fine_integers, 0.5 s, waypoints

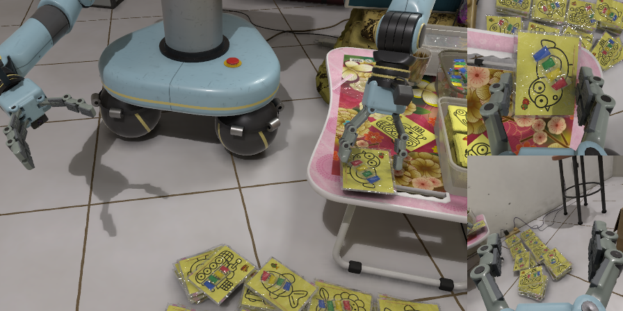R 612 -27 392, 51 86 -7, 82 -51 -24, 104. L 446 476 299, 47 -4 -88, 8 -99 10, 81. Camera 1100 376 832, -74 -18 -65, -23 97 0
61191,-2743,39211,-17061,-7121,-13853,10400,44568,47607,29852,29720,1622,7468,8085

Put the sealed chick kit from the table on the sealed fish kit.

61190,-2747,39204,-17055,-7118,-13853,10400,55658,37416,29252,29050,8730,8066,6360
